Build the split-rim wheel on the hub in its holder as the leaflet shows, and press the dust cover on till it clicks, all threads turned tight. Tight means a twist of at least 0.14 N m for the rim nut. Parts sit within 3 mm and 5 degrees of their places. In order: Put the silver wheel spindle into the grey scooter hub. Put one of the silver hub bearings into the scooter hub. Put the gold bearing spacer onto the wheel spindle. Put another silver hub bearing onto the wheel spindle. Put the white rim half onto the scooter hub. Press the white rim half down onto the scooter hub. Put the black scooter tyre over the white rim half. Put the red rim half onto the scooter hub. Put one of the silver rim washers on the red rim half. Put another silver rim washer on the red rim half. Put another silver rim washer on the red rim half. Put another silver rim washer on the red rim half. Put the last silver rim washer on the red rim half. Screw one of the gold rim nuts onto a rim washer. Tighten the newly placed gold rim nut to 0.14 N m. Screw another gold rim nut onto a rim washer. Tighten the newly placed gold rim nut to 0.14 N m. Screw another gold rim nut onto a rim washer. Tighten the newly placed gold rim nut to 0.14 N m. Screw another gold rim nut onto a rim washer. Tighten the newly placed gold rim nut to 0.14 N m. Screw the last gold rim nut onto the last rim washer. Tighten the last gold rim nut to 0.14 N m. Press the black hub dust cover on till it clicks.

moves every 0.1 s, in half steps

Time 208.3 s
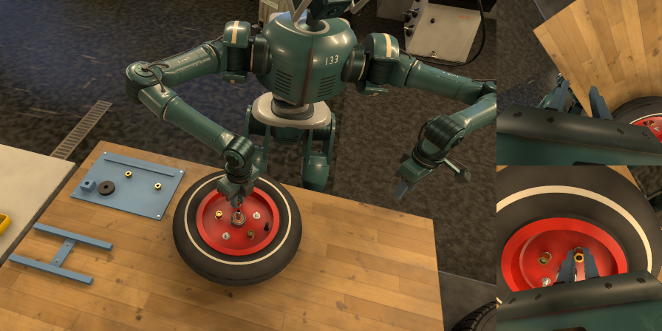C549 R504707391500600500573500568016e443634431 L612679383500600500416500445039e672636429

R500504500500546500506
R502502499500594500500
R502502499500612500500e500498500
R502502499500614500500
R502502499500614500500e502494499
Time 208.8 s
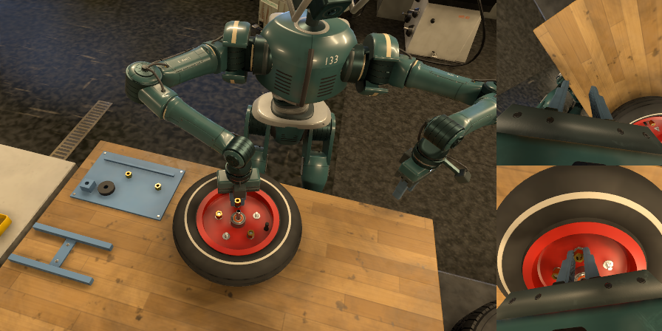C549 R504707391500600500600500500016e443634430 L612679383500600500416500445039e672636429

R502502499500614500500
R502502499500612500500
R502502499500614500500e502494499
R502502499500614500500
R502502499500612500500
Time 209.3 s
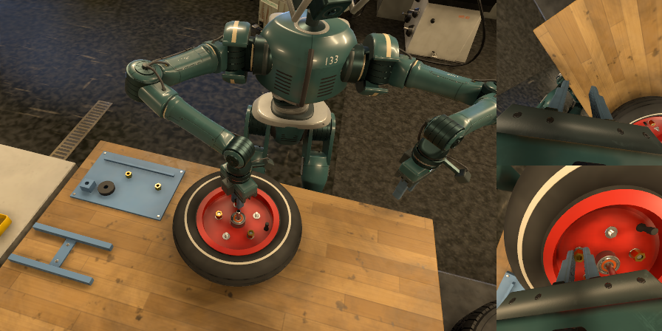C549 R504707391500600500549500413016e443632430 L612679383500600500416500445039e672636429

R500502500502610499500
R500502500502612499500e504492499
R500502500501612502500
R500502500501614502500
R500502500502614499500
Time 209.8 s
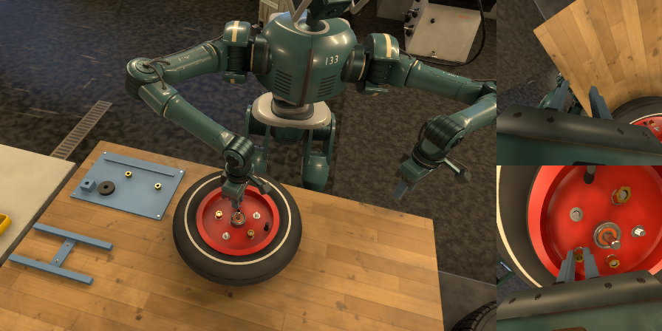C549 R504707391500600500450500413016e444631430 L612679383500600500416500445039e672636429

R500502500502612499500
R500500500503612501500e504490499
R500500500501612502500
R500500500501614502500
R500500500500612500500
